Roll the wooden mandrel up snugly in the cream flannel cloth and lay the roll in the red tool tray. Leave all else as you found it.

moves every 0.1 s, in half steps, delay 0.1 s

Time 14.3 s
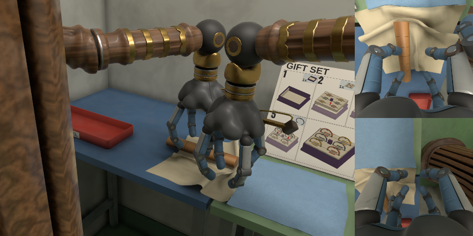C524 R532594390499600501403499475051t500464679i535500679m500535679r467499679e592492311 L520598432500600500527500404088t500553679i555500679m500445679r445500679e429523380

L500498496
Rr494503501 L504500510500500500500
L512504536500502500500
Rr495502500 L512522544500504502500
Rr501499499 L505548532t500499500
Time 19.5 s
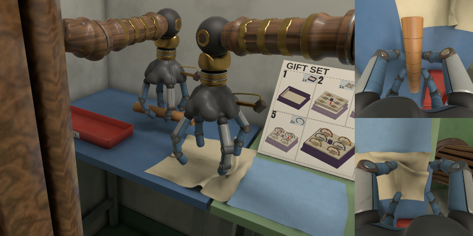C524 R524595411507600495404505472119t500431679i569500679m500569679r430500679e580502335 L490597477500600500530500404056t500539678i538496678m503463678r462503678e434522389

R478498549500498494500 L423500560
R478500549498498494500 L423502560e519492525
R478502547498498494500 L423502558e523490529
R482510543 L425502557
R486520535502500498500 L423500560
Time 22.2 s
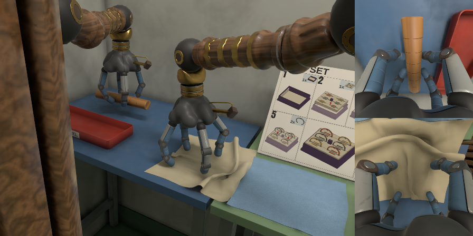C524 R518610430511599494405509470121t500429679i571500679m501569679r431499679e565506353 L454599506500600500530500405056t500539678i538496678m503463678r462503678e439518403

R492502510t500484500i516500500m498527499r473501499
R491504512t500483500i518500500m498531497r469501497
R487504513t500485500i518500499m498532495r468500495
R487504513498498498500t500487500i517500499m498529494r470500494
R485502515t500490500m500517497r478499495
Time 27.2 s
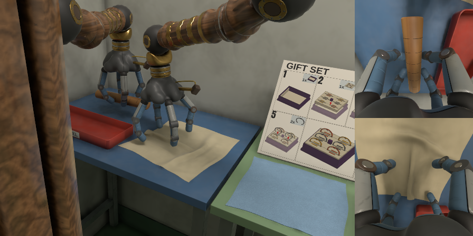C524 R496607459513599494406510467129t500425679i575500678m500574679r426500679e542498383 L454599506500600500530500405056t500539678i538496678m503463678r462503678e439518402

R496516498
R500514498
R500512498
R502510496
hold
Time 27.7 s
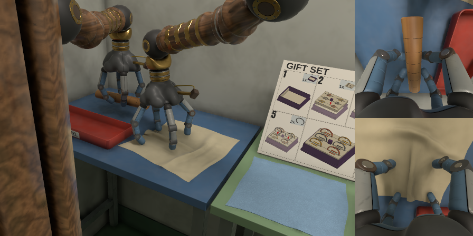C524 R495610459511599494406509467129t500425679i575500678m501574678r427500678e541499383 L454599506500600500530500405056t500539678i538496678m503463678r462503678e439518403

Rm498501501r498501501
Rr497501501
Rt500498500i502500500m497504501r495501501
R502508492t500492500i508500500m497511501r488501501
R504508490t500487500i513500500m497518500r480501500
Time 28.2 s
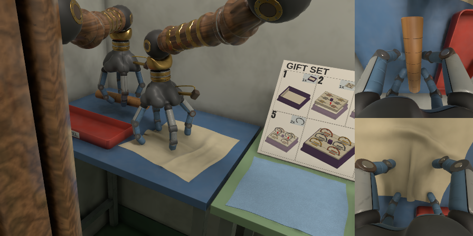C524 R496610459511599495406508467133t500422679i577500679m501575679r426500679e541499383 L454599506500600500530500405056t500539678i538496678m503463678r462503678e439518403

R504508490498498496500t500484500i516500500m498527499r471501499
R503510488t500486500i517500500m499533497r467500497
R501510488t500484500i518500500m500534495r466500494
R501508488i512500500m500525495r474500494
R504508490m503518495r481497494
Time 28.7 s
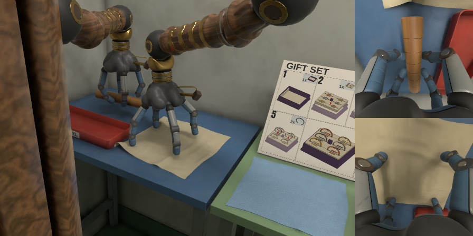C524 R496610457510599495406508466195t500397679i604500679m497616676r383502675e543500381 L454599506500600500530500405056t500539678i538496678m503463678r462503678e439518403

R504504490498498494500t500498500m503506498r494498498
R504500490m503499501r501498501
R504500490m503494502r505498502
R506502490m503491503r509498503
R506502490m503489503r511498503
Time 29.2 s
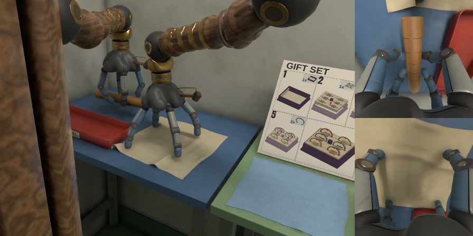C524 R497610456511599495407509466195t500395679i605500679m500618675r381500675e543500380 L454599506500600500530500405056t500539678i538496678m503463678r462503678e439518403

R506502490498498496500m502488504r512499504
R506502490m501488504r511500504
R506504490498498496500m501489503r511500504
R505504488m500490503r511501504
R507504488498498496500m500490503r511501503
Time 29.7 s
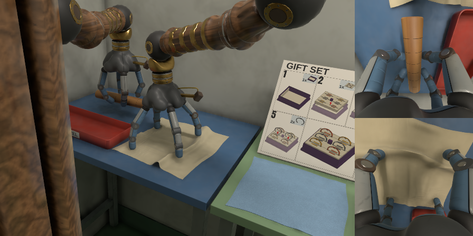C524 R497610455511599495407508465192t500395679i605500679m501607678r391498678e545501378 L454599506500600500530500405056t500539678i538496678m503463678r462503678e439518403

R507506488r511502503
R505506488m500492502e498494510
R505506488m500493502r508502502
R508506490498498494500
R508506490
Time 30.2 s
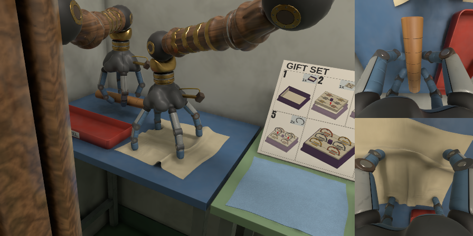C524 R498610453510599496407508464189t500395679i605500679m500604679r397500679e547501377 L454599506500600500530500405056t500539678i538496678m503463678r462503678e439518403

R506506490
hold
Rr504500502
Rm502496502
Rr503500502
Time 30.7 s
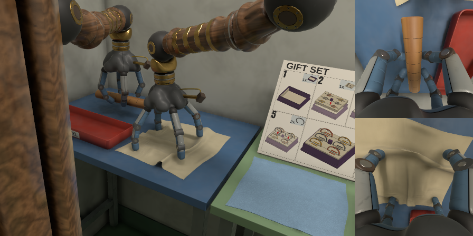C524 R499610453510599496407508464188t500395679i605500679m499603679r397500680e548501377 L454599506500600500530500405056t500539678i538496678m503463678r462503678e439518403

Rr503500501
Rm502497501
Rr502500501
R504496494r502500500
R506472494m502498501r501500500
R508456496500500500500m500501500
R518462497504504508500m499503499r497500499
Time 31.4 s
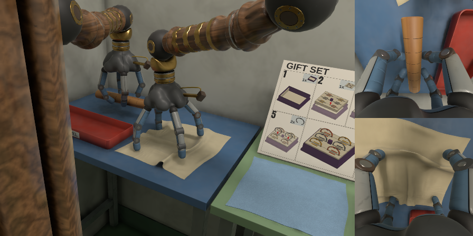C524 R499606452511599495407509464186t500395679i605500679m501601680r399500680e550501376 L454599506500600500530500405056t500539678i538496678m503463678r462503678e439518403

R526480497507508516500m499503499r497500499 L500496496
R532492497509512522500r497500499
R534498496511514524500
R534500498513512523500
R526502499511510520500
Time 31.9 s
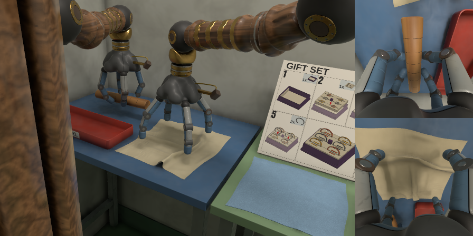C524 R506602453494600503404495473189t500395679i605500679m500604679r396500679e560505360 L454599506500600500530500405056t500539678i538496678m503463678r462503678e439518403

hold
hold
R498498498
hold
hold
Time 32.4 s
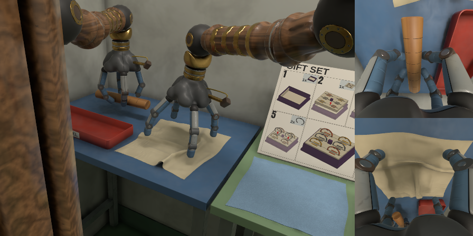C524 R508602453488599507404490475189t500395679i605500679m500604679r396500679e561506357 L454599506500600500530500405056t500539678i538496678m503463678r462503678e439518403

hold
R502498496
R502498494
hold
hold
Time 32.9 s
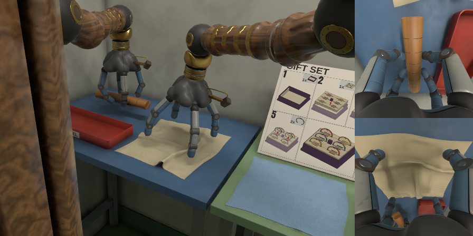C524 R509602452488599507404490475189t500395679i605500679m500604679r396500679e561507356 L454599506500600500530500405056t500539678i538496678m503463678r462503678e439518403

hold
R502516500500502500500
R504532500500504500500
R502532498500504500500
R500524498
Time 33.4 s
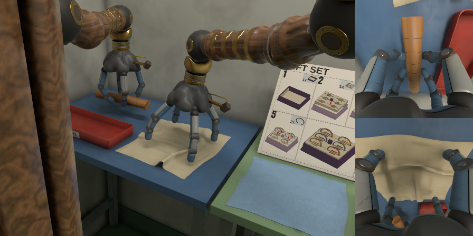C524 R509608453488599507403490478189t500395679i605500679m500604679r396500679e559507357 L454599506500600500530500405056t500539678i538496678m503463678r462503678e439518403

R504512496
R506502494502498500500
R512500489500496502500
R515500485500494502500
R519500483500494500500
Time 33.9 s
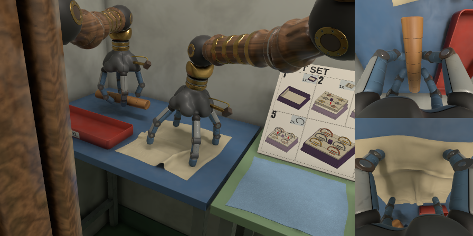C524 R511609451488599507404490475189t500395679i605500679m500604679r396500679e560508355 L454599506500600500530500405056t500539678i538496678m503463678r462503678e439518403

R519500483500494500500
R517500485500494502500
R515500487500496502500
R512500489
R508498492500498500500
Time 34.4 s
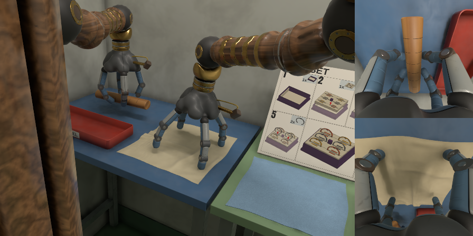C524 R516609448488599506405490471189t500395679i605500679m500604679r396500679e563508352 L454599506500600500530500405056t500539678i538496678m503463678r462503678e439518403

R504486494e512492501
R502470496
R497454484498500496500
R489448468496500490500 Li489505497r510496497
R484452457493500488500
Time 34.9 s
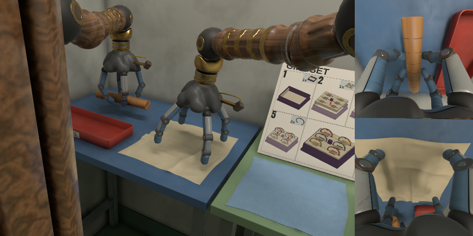C524 R515601444492600505405493471189t500395679i605500679m500604679r396500679e566506349 L454599506500600500530500405056t500539678i538496678m503463678r462503678e439518403

R484460453493500488500
R488478466
R495492486
hold
R500500498498500500500
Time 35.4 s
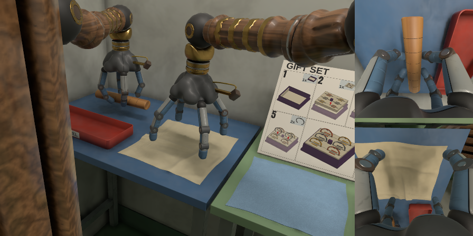C524 R513595438497600502404498471189t500395679i605500679m500604679r395500679e567506347 L454599506500600500530500405056t500539678i538497678m503463678r463503678e439518403

R502500494t500504500i497500500m500499500r503500500 L502498494
R511498475t500509500i492500500m500493500r509500500 L517498477
R524496453500500498500t500512500i488500500m500489500r512500500 L536498456
R535494434t500509500i488500500m500490499r512500500 L549496438
R541494424498500498500t500506500i489500500m500490499r512500500 L557498429
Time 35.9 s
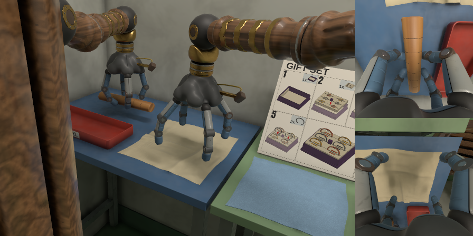C524 R518595429498600502404498471166t500408679i593500679m500593679r408500679e572506339 L461599498500600501530501405056t500539678i538497678m503463678r463503678e435521396

R542496420t500504500i488500500m500489500r512500500 L559498427
R542498420t500505500i488500500m500488500r512500500 L559500429498502500500
R543496422498500498500t500506500i488500500m500488500r512500500 L557500431
R541496422t500508500i488500500m500488500r512500500 L557500429
R541496422496502498500t500509500i488500500m500488500r512500500 L559500429
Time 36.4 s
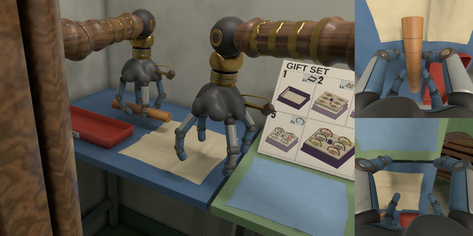C524 R529594408499600502404500471140t500417679i574500679m500576679r426500679e584500320 L477599479499600501529501404056t500539678i538497678m503463678r463503678e426524388

R539496424t500509500i488500500m500488500r512500500 L559500429
R531496437t500509500i488500500m500488500r512500500e526476451 L557498429i488504495
R524498455t500509500i488500500m500488500r512500500e516482465 L557498429
R511498475t500511500i488500500m500488500r512500500e507490486 L557500431
Rt500512500i488500500m500488500r512500500 L557500431
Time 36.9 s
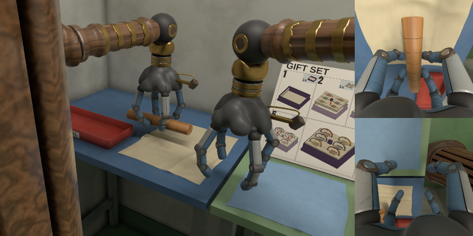C524 R537594393499600501404499472106t500432679i556500679m500558679r445500679e590494308 L493599460499600501529501404056t500539678i537496678m503463678r462503678e421524384

Rt500512500i488500500m500488500r512500500 L557502431
Rt500513500i488500500m500488500r512500500 L551506436500502498500
Rt500513500i487500500m500488500r512500500 L536520454
Rt500513500i494500500m500489500r505500500 L519534473
Rt500513500i494500500m500494500r505500500 L508542490
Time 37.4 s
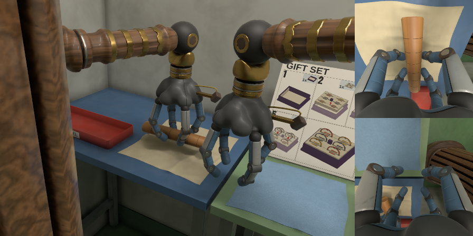C524 R537594393499600500404499472067t500453679i539500679m500540679r461500679e590494308 L505604446500600501528501404056t500539678i537496678m503463678r462503678e422524383

Rt500503499i497500499m500498499r503500499 L500540498
Rt500507497i487500496m500488496r514500496 L496524500
Rt500503500i499500500m500498500r502500500
Rt500503501r498500501
Rt500502501
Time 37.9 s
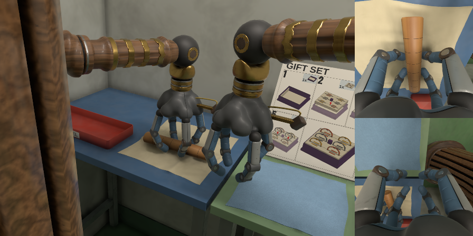C524 R537594393499600500404499472051t500462679i533500678m500533678r467500678e590494308 L506610445500600500528500404056t500539678i537496678m503463678r462503678e423524383

Rt500504498i493500497m500493497r506500497
Rt500502500i501500500m500501500r499500500
R498500502
L496498502
hold
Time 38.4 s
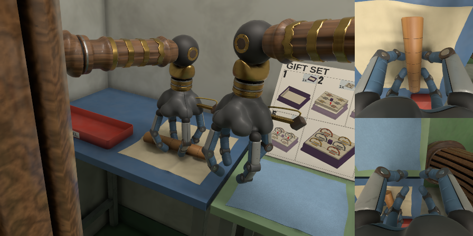C524 R537594393499600500404499472050t500465679i535500678m500535678r465500678e590494309 L505610445500600500528500404056t500539678i537496678m503463678r462503678e423524383

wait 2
Lt500494498i491504497m497508497r509497497
L498496498t500500499i499504499m497500499r501497499
Lt500507500i508504500m497491500r492497500
L496490498t500509501i511504501m497489501r489497501
L494464498t500509501i511503501m498489501r489497501
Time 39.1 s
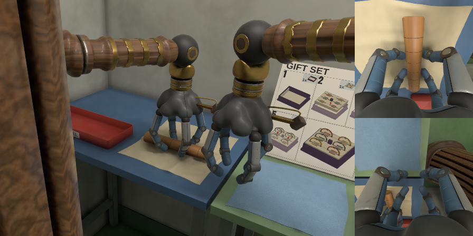C524 R537594393499600500404499472051t500465679i535500679m500535679r465500678e590494309 L505609446500600501528500404069t500545679i544500678m500456678r456501678e422524383

R494500502 L488442497498500500500t500504501i506501501m500494501r494499501
R476506511498500500500 L457452488496500502500t500501500i502500500m500498500r498500500
R455512522496500500500 L423476477494500504500
R437518533494500502500e456540548 L405496470494500502500e400502513
R430522539494500502500 L401508470494502502500e395496517
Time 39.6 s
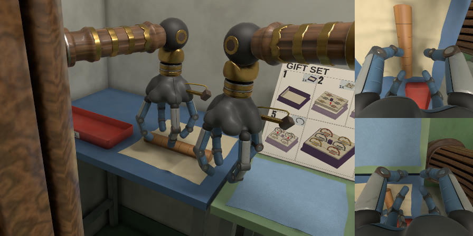C524 R529597398498600497404497472051t500465679i535500679m500535679r465500678e585499316 L492600441499600498528498404078t500549679i549500679m500451679r451500679e406525384

R428524541494502502500 L399512471492502504500e399492515
R430522539496502502500 L403512470492500504500
R441518531496500502500 L419510474494500502500
R457514520498500502500 L437506479494500502500
R476508509 L465504488
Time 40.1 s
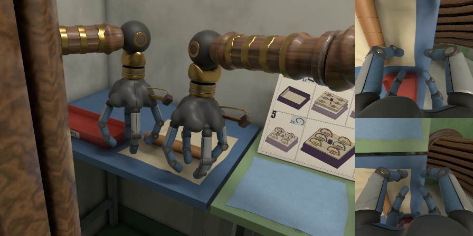C524 R512602407496600492404494473051t500465679i535500679m500535679r465500678e571508328 L469603434497600493527494404078t500549679i549500679m500451679r451500679e382522387

L488502495
hold
hold
L500498498
hold
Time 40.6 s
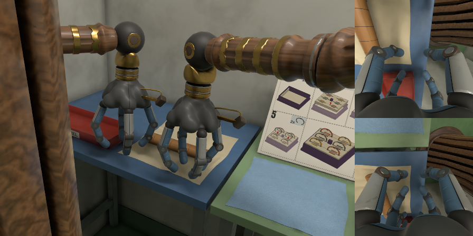C524 R512603408496600492404494473051t500465679i535500679m500535679r465500678e571509329 L468603434496600492527494404078t500549679i549500679m500451679r451500679e381522387

R500504498 L500504498t500494500i494500500m500505500r506500500
R500514498 L500514498t500488500i489500500m500510500r511500500
R500520498 L500520498t500488500i488500500m500511500r512500500
R500520498 L500522498t500494500i494500500m500506500r505500500
R500518498 L500518498t500497500i495500500m500505500r505500500
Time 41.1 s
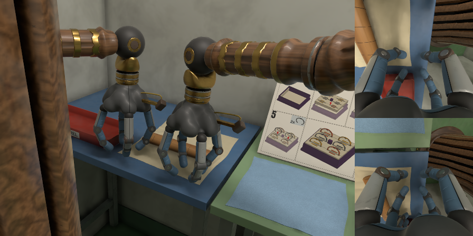C524 R512607408496600492404494473051t500465679i535500679m500535679r465500678e570509329 L468607434496600492527493404056t500536679i538500679m500461679r462500679e382522386

R498514498 L500514498t500498499i497500499m500502499r503500499
R498512498 L498512498t500494498i492500497m500507498r508500497
R500510498 L498510498t500499500i499500500m500501500r501500500
R500512498 L498510500t500502501m500500501
R500512498 L500512500t500503501
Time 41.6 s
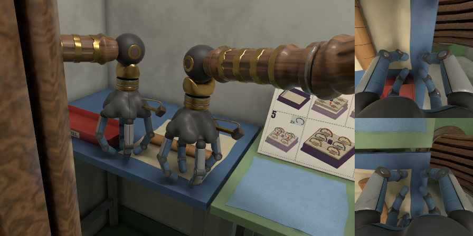C524 R512610408496600492404494473051t500465679i535500679m500535679r465500678e569510329 L468611434496600492527494404049t500534679i534500678m500465678r466500678e383522386

R500508498 L500510498
Li502499501
Lm501498502
Rt500498501r499499501 Li503499501
Li504499501
R498504500t500503501i496500500m500496500r504499501 L498506498t500495500i498500501m501502501r505500500
R498504504e490506500 L502506500m501502501
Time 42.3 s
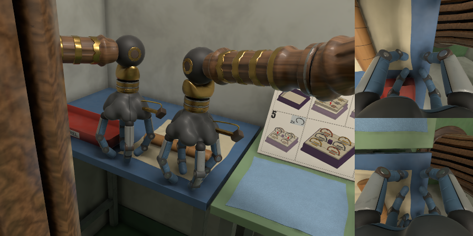C524 R512611408496600493404494473050t500466678i535500679m500535679r466500678e569510329 L468611434496600493527494404049t500535679i533500678m499467678r465500679e383522386

R498506506t500504500i495500500m500496500r504500500 L504506500t500495500i497500501m501502501r505500500
R498506506t500504500i495500500m500496500r504500500 L504506500t500495500i497499501m501502501r505500500
R498504506t500503501i495500500m500496500r504499501 L506506500t500495500i497499501m501502502r505500500
R498504506500500502500t500502501i495500500m500495500r503499501 L506504500t500495500i498499501m501501502r505500500
R496504506t500503501i495500500m500495500r503499501 L506504500498500500500t500495500i498499502m501501502r505500500
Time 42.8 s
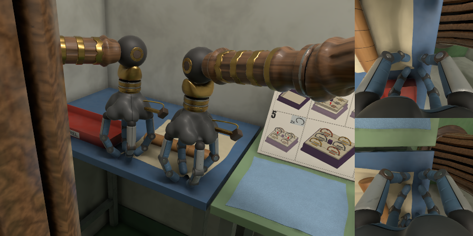C524 R512611410496600493404494473034t500475678i528500679m500529679r474501678e567511330 L470611435496600493527494404032t500526679i526501678m499475677r473500679e386523386

R496504506500500502500t500503501i495500500m500495500r503499501 L506506502t500495500i498499501m501502501r505500500e508500506
R496504506t500502501i495500500m500495500r503499501 L506506502498500498500t500495500i498499502m501502502r505500500
R496504506500500502500t500502501i495500500m500495500r503500501 L506504500t500495500i498499502m501501502r506500500
R498504506t500502501i495500500m500495500r503500501 L506504500t500495500i498499502m501501502r505500500
R498504506500500504500t500502502i494500500m500495500r503500501 L506506502498500498500t500495500i497499501m501502502r506500500
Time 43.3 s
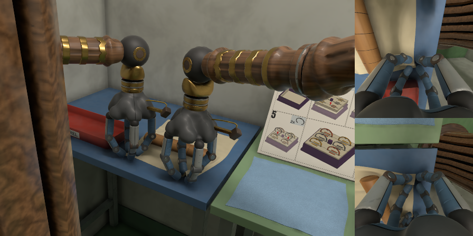C524 R511611412495600493404493473020t500482677i521500679m500521679r482500678e566511331 L472611435497600492527493404017t500518679i518500678m499481677r481500679e387523387

R498504504t500502502i494500500m500495500r503499501 Lt500495500i497499501m501502502r506500500
R498504502t500502502i494500500m500494500r503499501 Lt500494500i497499501m501502502r505500500
Rt500503501i494500499m500494499r504499500 L500506498t500494500i497500501m501502502r506500500
Rt500503501i494500500m500494500r504499501 Lt500494499i496500500m501503501r506500499
Rt500499501i494500500m500494500r503499500 Lt500493499i495500500m501504501r507500499
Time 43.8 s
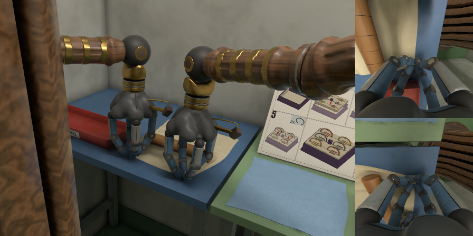C524 R511611413493600493404492473006t500488679i513500679m500514679r487501679e566511332 L473611436498600491527492404004t500511680i513501679m499487678r487500680e388523387

Rt500498500i493500499m500494499r500499499 Lt500492499i499499499m501499500r508500500
R498506498500500500500i490500500m500491500r500499499 Lt500492498i495499498m501504498r507500497
R500504500i490501499m501491500 L500508498t500483489i478500487m501520488r522500486
R504494510t500502499m501489498r502500499 L504494508t500473481i465500476m501534477r534501474
R513478523502500502500t500511495i484501490m501483488r514500493 L511476520500500498500t500470478i460500470m501539471r541501468
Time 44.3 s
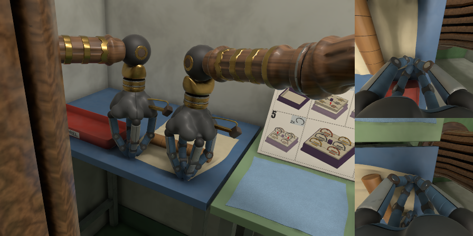C524 R511610413494600493404492473006t500485680i508498683m499511684r486500680e566511332 L473611436498600491527492404000t500508681i512501679m499488679r490499681e389523386

R517462531502500504500t500520488i469502478m501469475r527500482 L515460527500500496500
R517454529t500528482i457502466m502459464r537500472 L513452527
R517456531t500526482 L515454529
R520458535i458500468 L520458533
R522466539 L522468539498500500500
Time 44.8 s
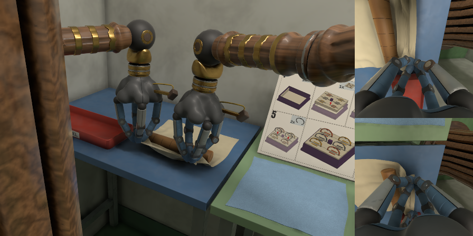C524 R516600422492599494404490473002t500488678i506500682m498510681r488501678e570508337 L477600444500600491527491404000t500508680i512501679m500489679r490499680e397524386

R526476545498500502500 L524478545496500502500
R526492547496500504500 L526494547496500504500
R526506549494500504500 L526508547494500504500
R522518543492500504500 L522518541494502504500
R520526535492500504500 L520524533494502504500
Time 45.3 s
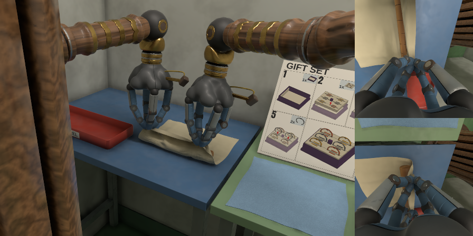C524 R523598434489599490405487474002t500488678i506500682m498510681r488501678e569504349 L484598456498599485527486405000t500508680i512501679m500489679r490499680e423524385

R511520520 L511518520496500504500e570488505
L502506506
R498498498
hold
hold
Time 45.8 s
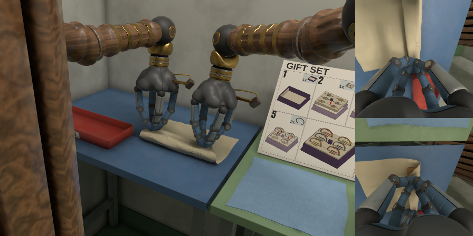C524 R525601438487598487405484474002t500488678i506500682m498510681r488501678e568504353 L486601460495598482527484405000t500508680i512501679m500489679r490499680e431523386

hold
L500502500
R500500500 L500502498
R500500498
hold
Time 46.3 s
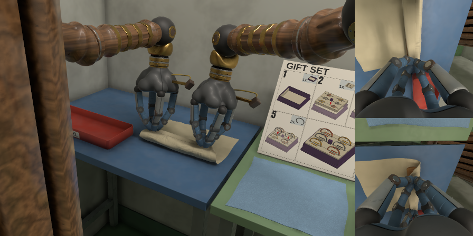C524 R525601438487598487405484474002t500488678i506500682m498510681r488501678e568504353 L487602460495598483527485405000t500508680i512501679m500489679r490499680e431523386

hold
L500500498
R500498500t500523484i461500470m502461470r534499475 L500500500t500473480i463499472m500535473r538501470
R504498502t500512491i479500484m502477482r519499486 L498498504t500490492i478499484m500520485r522501483
R506498504t500496498i505500494m502504496r498499497 L498498508t500507497i501499496m500498497r496501497
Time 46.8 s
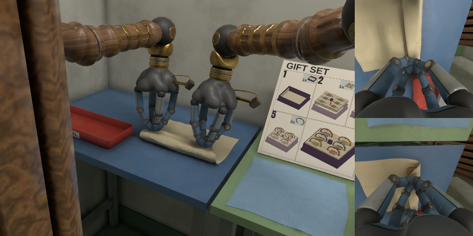C524 R526601438487598487405484474002t500488678i506500682m498510681r488501678e568504353 L487602460496598483527485405000t500508680i512501679m500489679r490499680e432523386

R508500508t500488501i517500498m502519501r487499501 L501500512t500515500i512498499m500486500r484501500
R512502509t500486502i521500500m502516499r486498502 L501502516t500517501i514498501m501484502r484500500
R515504513t500491502i514500502m501510500 L503504520t500511501r489500501
R515504517t500497500m500502499r496500501 L505506522i505500501m500495501r496500500
R517508519t500501500 L507508524t500500499i501500500
